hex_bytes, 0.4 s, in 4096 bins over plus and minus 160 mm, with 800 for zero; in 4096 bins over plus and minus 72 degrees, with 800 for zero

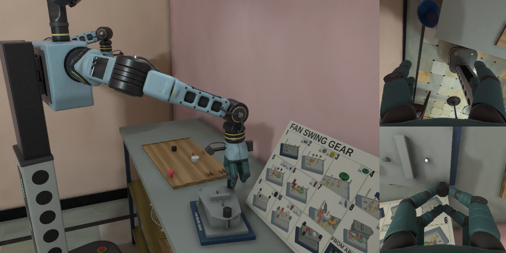R 139 458 859, 8 100 2, -17 0 99, 16, tips 18 -16 130, 19 16 131, -19 6 127, -19 -4 127. L -429 258 1628, 0 100 0, 57 0 -82, 112, tips 19 66 131, 19 -66 131, -19 -66 131, -19 66 131. Base. Camera 555, 0 31 95, 100 1 0

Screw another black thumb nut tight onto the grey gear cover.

84E74C7FA873800D62FE4800800800800800800800800800800800800800800800800800800000800800800800800800800800800800800800800800800
